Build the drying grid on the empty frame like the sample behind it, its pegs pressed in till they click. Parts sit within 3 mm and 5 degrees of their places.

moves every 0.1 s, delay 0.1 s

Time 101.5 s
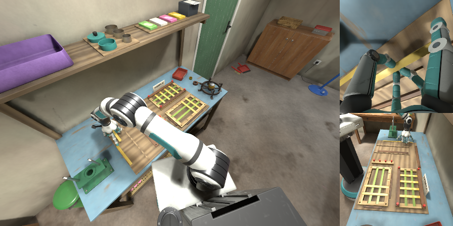C555 R394706349500600500571500570016t500484633i602467638m509513632r491513632l398466638e465581310

hold
R509494502
R518489505
R530486510
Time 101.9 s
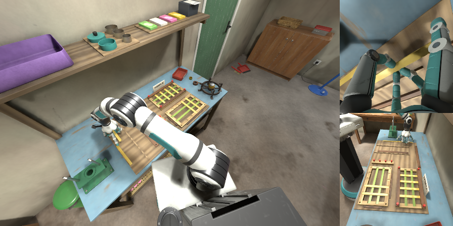C555 R395706350500600500571500570016t500484632i602467638m509513632r491513632l398467638e466580311

R539487513
R546489516
R549490516
R551492517
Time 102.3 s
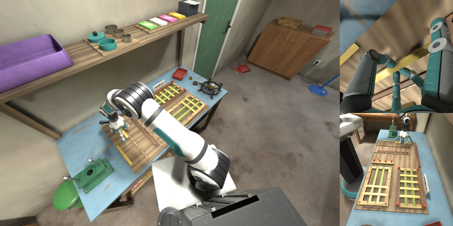C555 R410701355500600500571501570016t500484632i602467638m509513632r491513632l398467638e474570313

R552493517
R552494517
R552494517501500500500
R552495517
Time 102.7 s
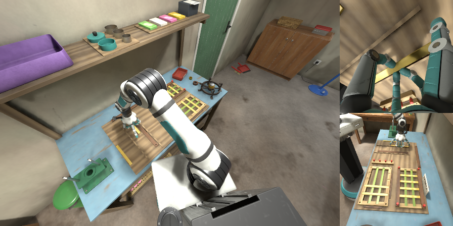C555 R431699363499600500571501570016t500484632i602467638m509513632r491513632l398467638e484561317

R552496517
R552497518
R552497518
R552498517
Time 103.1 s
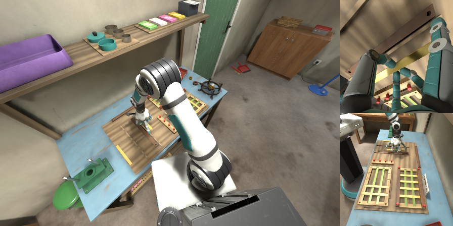C555 R453697370499600500571501570016t500484632i602467638m509513632r491513632l398467638e495555321

R552499517
R552500517
R551500518
R552500517
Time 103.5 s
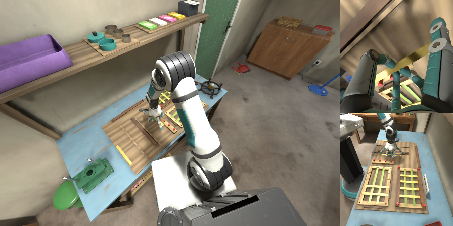C555 R474697378499600500571501570016t500484632i602467638m509513632r491513632l398467638e505552325

R552501517
R552503517
R551504517
R548505516
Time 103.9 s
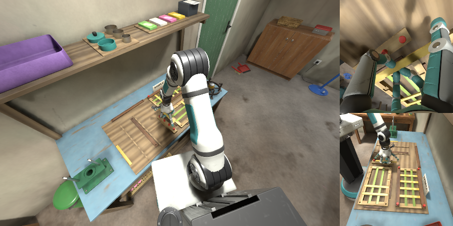C555 R496698386499600500571501570016t500484632i602467638m509513632r491513632l398467638e516552330

R544505515
R537507513
R530509510
R521510506
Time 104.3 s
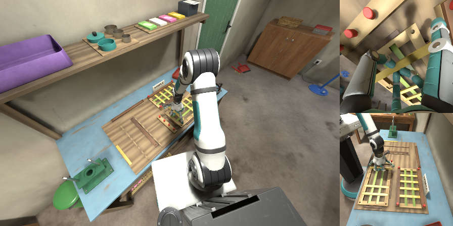C555 R514701392499600500571501570016t500484632i602467638m509513632r491513632l398467638e525554335

R513510503
R506507500
hold
R501499500501500500500
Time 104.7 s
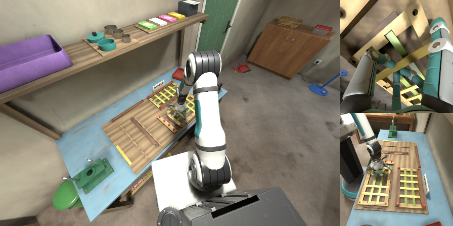C555 R520705394499600500571501570016t500484632i602467638m509513632r491513632l398467638e528557338

hold
hold
R500499499
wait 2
R500499498
hold
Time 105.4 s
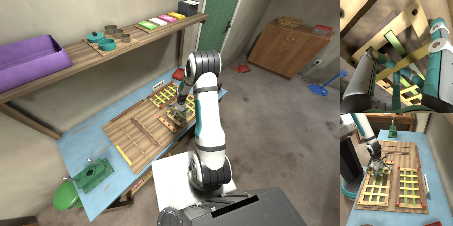C555 R520705394499600501571500570016t500484632i602467638m509513632r491513632l398467638e528557338

R500499499
Rt500503499m500498499r499498500
hold
R501502500
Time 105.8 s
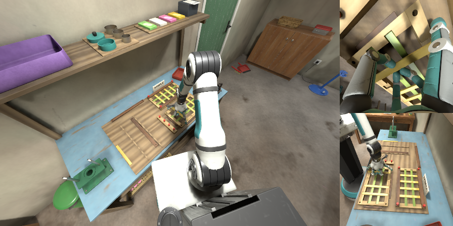C555 R520705394499600501571500570016t500484632i602467638m509513632r491513632l398467638e528557338

R501507501
R501509501
R500507501
R501504500
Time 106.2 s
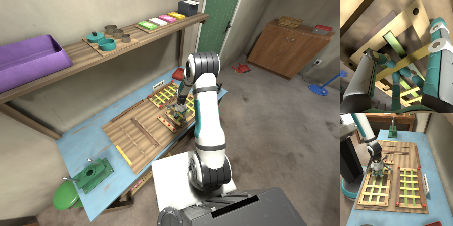C555 R520708395499600501571500570016t500484633i602467638m509513632r490513632l398466638e528559339

R501504497
R501503496
R499503496r500499500l502501501
hold
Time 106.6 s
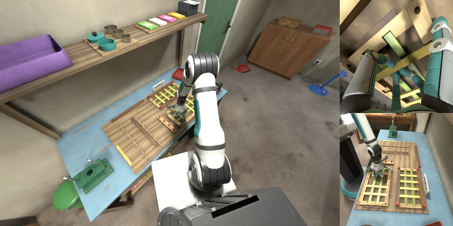C555 R520709394499600500571500570016t500484633i605467636m510513632r490513632l395466636e528560340

hold
R500501499t500501499i498500501m500499500r500499500l502500502
Rt500499500i499500500m500499500r500499500l501500501
R500501499i499500500m501500500r499500500l501500501
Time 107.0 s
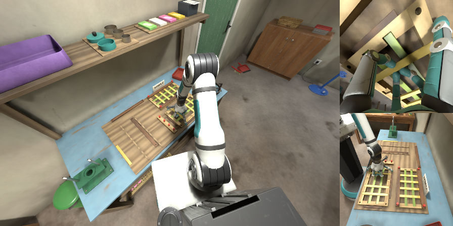C555 R520709394499600501571500570016t500485633i605467636m510513632r491513633l394466635e527560340

Rt500499500m501501500r499501500
Rt500498500i500500501
Rt500498500i501500500m501502500r499501500
R500500499500500500500t500495500i499500501m503504500r496504500
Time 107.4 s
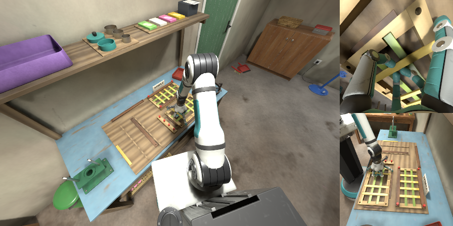C555 R520710394499600501571500570018t500483633i606467635m510514633r490514633l393466634e527560340

Rt500494500i502499498m505506500r495506500l498499498
Ri504497496m503504500l497498497
R501499499i506497495m501501500r499502500l496497496
Rl496498496
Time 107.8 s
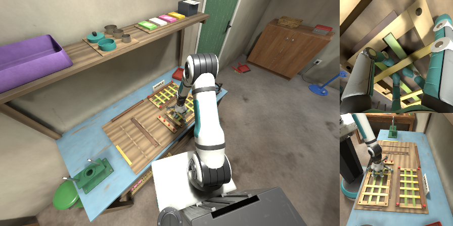C555 R519710394499600500571500570031t500477633i608466633m514519633r486519633l391465633e527561340

hold
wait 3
R501499500
hold
hold
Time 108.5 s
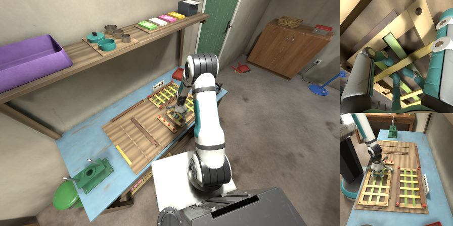C555 R520710394499600501571500570031t500476633i613464629m514519632r486519633l387463629e527560340

R501500499
hold
R501498499
R499490498
R495483494
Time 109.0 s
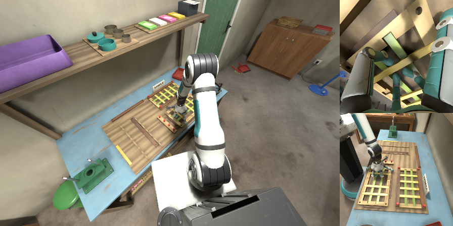C555 R520710394499600501571500570031t500476633i613464629m514519632r486519633l387463629e527560340

R484482485
R473485476
R464488470
R461490467
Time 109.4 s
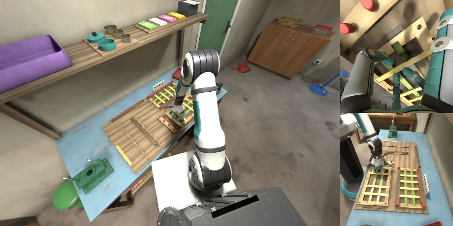C555 R513703389499600501571500570031t500476633i613464629m514519632r486519633l387463629e524554335

R460492466
R460494465
R459495465
R460496465
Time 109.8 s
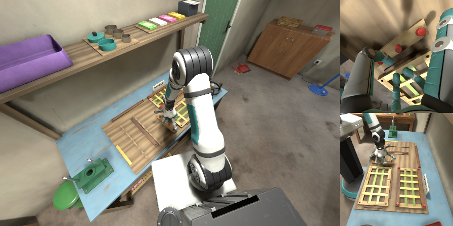C555 R496700375500600501571499570031t500476633i613464629m514518632r486519632l387463629e515549326

R460497466499499501500
R460498466
R460498466
R460498465
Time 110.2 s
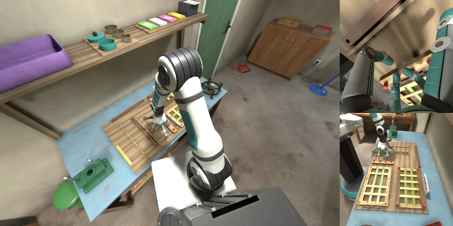C555 R479699360500600500571500571031t500476633i613464629m514518632r486519632l387463629e506547319

R460498465
R460499466
R460500466
R460501466
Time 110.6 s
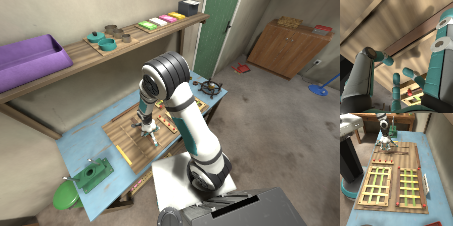C555 R461699346500600501571500571031t500476633i613464629m514518632r486519632l387463629e497546311

R460501466
R460502466
R461503465
R461504466
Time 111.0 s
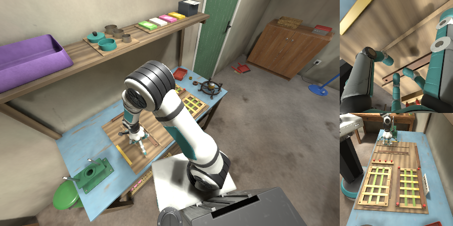C555 R444700332500600500571500571031t500476633i613464629m514518632r486519632l387463629e487549303

R462504467499499500500
R465505470
R470506474
R476507478
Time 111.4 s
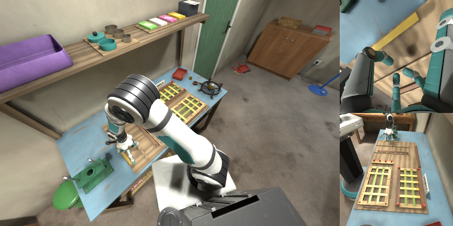C555 R428702318500600500570500571031t500476633i613464629m514518632r486519632l387463629e478553296

R482507483
R487507488
R494504494
R499501498
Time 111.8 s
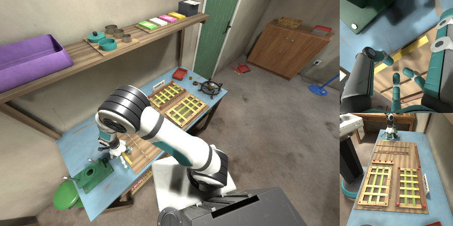C555 R419705311500600500570500571031t500476633i613464629m514518632r486519632l387463629e473558293

hold
hold
hold
R501505500
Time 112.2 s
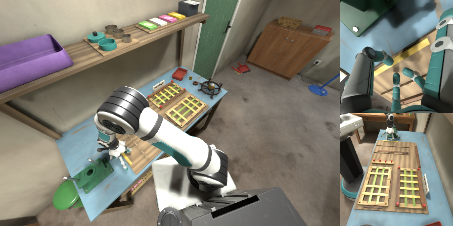C555 R418706310500600500570500571031t500476633i613464629m514518632r486519632l387463629e472558293

R502511500
R502515500
R502515500
R502513499
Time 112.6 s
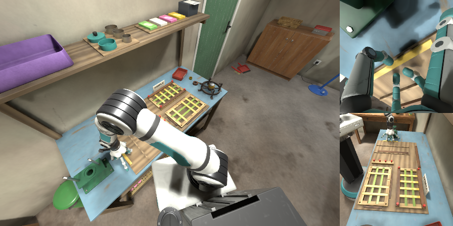C555 R418711310500600500570500571031t500476633i613464629m514518632r486519632l387463629e470561293

R501509499
R501504500
hold
Rt500502499m499499500r501499500
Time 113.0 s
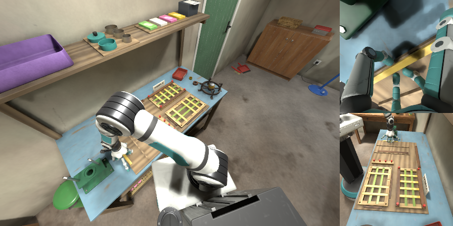C555 R418714310500600500570500571030t500476633i613464629m513518632r486519632l387463629e468564294

Rt500506499m497497500r503496500
hold
Rt500505500m497496500r503496500
Rt500504500m497496500r503496500
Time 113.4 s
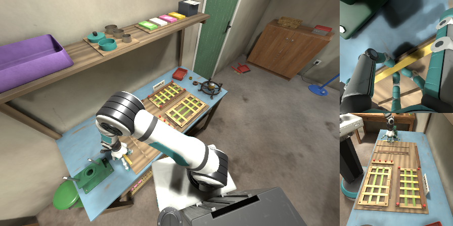C555 R418714310500600500570500571022t500482632i613464629m511516632r488516632l387463629e468564294

Rt500504500m498496500r503496500
Rt500499500m500499500r501500500
R501500499t500501498i498500501m499499498r501499498l502501502
R501500499i496501503l504501504
R501496499t500503499i495501504m499498499r501498499l505502505
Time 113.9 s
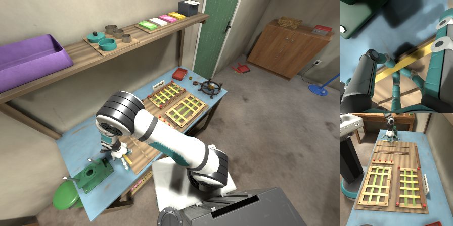C555 R418714310500600500570500571018t500483632i612464630m510514633r490514633l388463629e468564294

R501491499i495502504l506502505
R501487499i495501504l504501503
R502485500i495502504l503501502
R502485500i496501503l503501502
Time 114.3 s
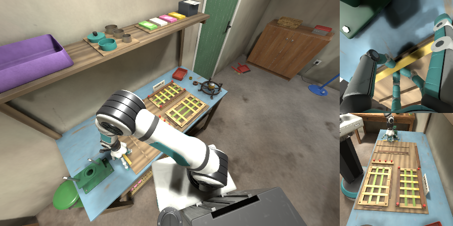C555 R418711310500600500570500571017t500484633i606466635m510514633r490514633l394466635e470562294

R501486500l504501503
R501491499
hold
hold
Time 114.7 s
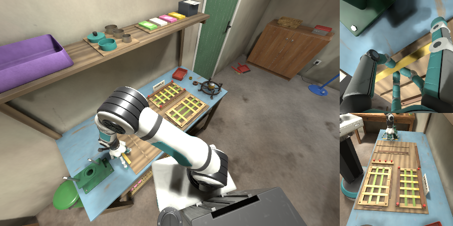C555 R419706310500600500570500571017t500484633i603467637m510514633r490514633l398467638e472558293

hold
R507494505
R515490511
R525488520
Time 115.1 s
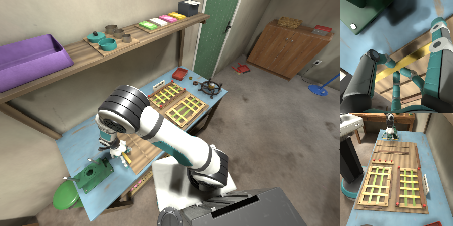C555 R420705312500600500570500571017t500484633i603467637m510514633r490514633l398467638e473558293

R532488526
R538489531
R541491533500501499500
R542493534
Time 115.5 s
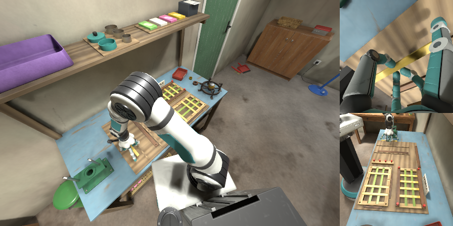C555 R434701323500600499570501571017t500484633i603467637m510514633r490514633l398467638e481552298

R543493534
R543494534
R543495534
R543496534
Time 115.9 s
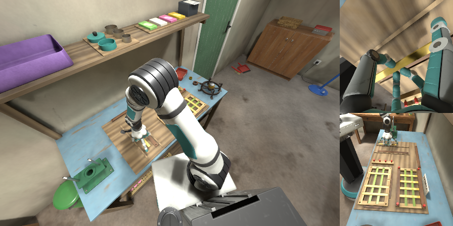C555 R451698338500600499571501571017t500484633i603467637m510514633r490514633l398467638e490548306

R543496534
R542496534501501499500
R543497534
R543498534
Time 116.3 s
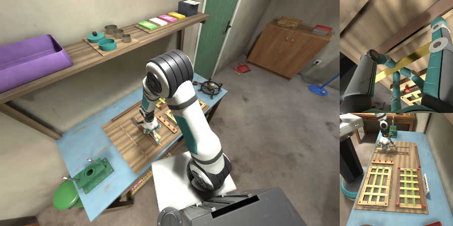C555 R469697353500600499571500570017t500484633i603467637m510514633r490514633l398467638e500546313

R543498534
R543499534
R543499534
R542500534500501500500
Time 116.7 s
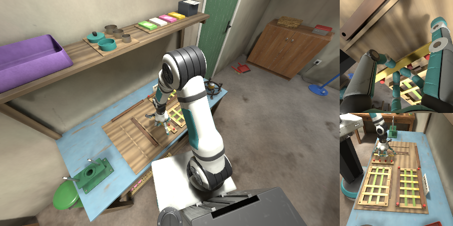C555 R487697368500600499571500570017t500484633i603467637m510514633r490514633l398467638e510546321

R542500534
R543501535
R543502535i499500501r500498499
R543502534
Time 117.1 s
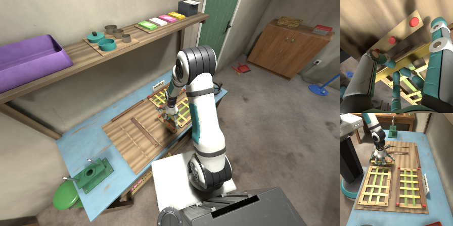C555 R504698383500600499572501569017t500484633i602467637m510514633r490514633l398467638e519549328

R542503533500501499500
R540504532
R536506529
R530507524
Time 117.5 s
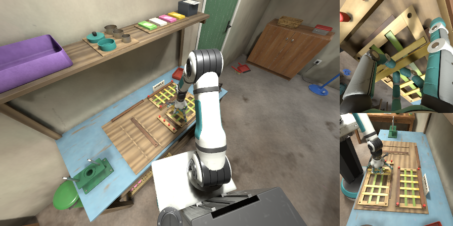C555 R521700397500600498572501569017t500484633i602467638m510514633r490514633l398467638e528555335

R525508520
R517510513
R511510508
R505506503
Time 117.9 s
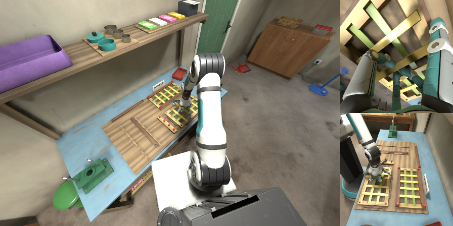C555 R530704404500600498572501569017t500484633i602467638m510514633r490514633l398467638e533561341

hold
hold
hold
hold
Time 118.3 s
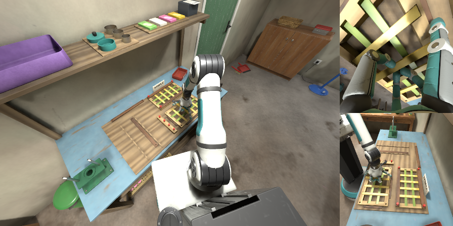C555 R531705405501600499573500569017t500484633i602467638m510514633r490514633l399467638e534562342

R500504500
R500509501500499500500
R500509501m500497499r499498499
R501506500
R501504498
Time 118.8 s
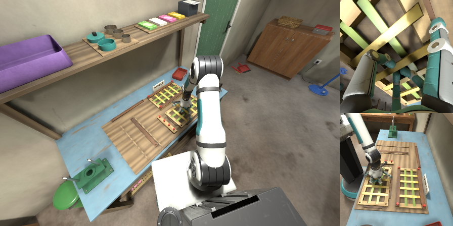C555 R531708405501600499572500569017t500484633i602466638m510514633r490514633l399467638e533564344

R501503496
R500503496
R499502497
R499502497
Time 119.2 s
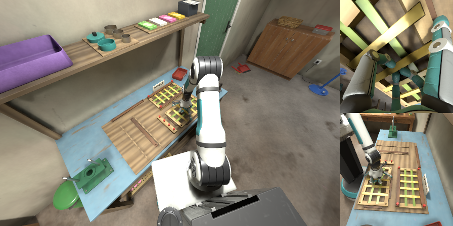C555 R531709405500600499572500569016t500484633i605466636m510513632r489513632l397467637e533565344

R500502498i498500501m500499499r500499500l502500501
Rt500501500i499500501m500499500l501500501
Rt500499500i499500500m500501500r500501500l501500501
Ri499500501m501501500r499501500
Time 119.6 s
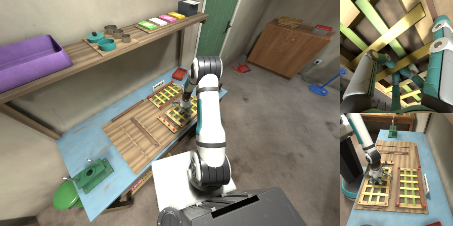C555 R531709405500600499572501569016t500484633i606466635m510513632r489513632l395467636e533565344

Rt500498500m501501500r499501500l501500500
Rt500498500m501501500r499501500l502500501
Rt500497500m502503500r498503500
Rt500495500i500499499m503505500r497505500l499499499
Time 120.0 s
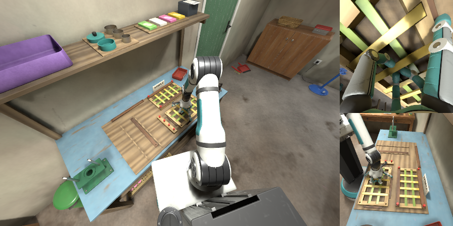C555 R531709405501600499572501569019t500482633i607466634m510514632r489514632l395467636e533565344

Ri501499499l496498497
Ri503498497r499502501l493497494
Ri505498495
Ri504499496l497499497
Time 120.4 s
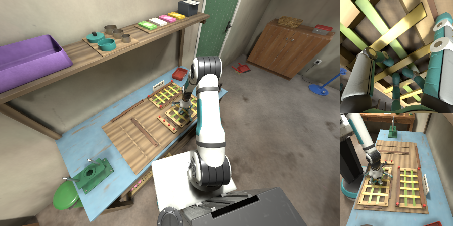C555 R531710405501600499572500569029t500477633i609465633m513518632r486518632l390464632e533565344

Rl497499497
hold
hold
R501496499
R500491499t500498500m501501501r500501500
